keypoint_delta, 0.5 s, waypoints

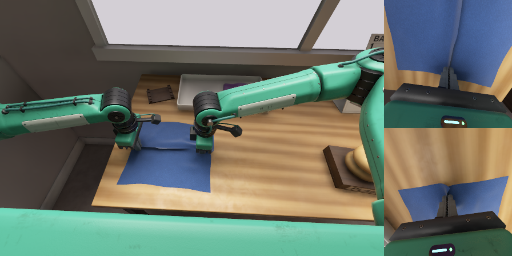R 39 518 296, -1 100 0, -8 0 -100, 3. L -196 519 308, 0 100 0, -8 0 -100, 2. Base. Camera 535, 0 80 60, 100 0 0

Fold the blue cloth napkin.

R501412507497500471498496480 L501411507497497481496501472 B500500500
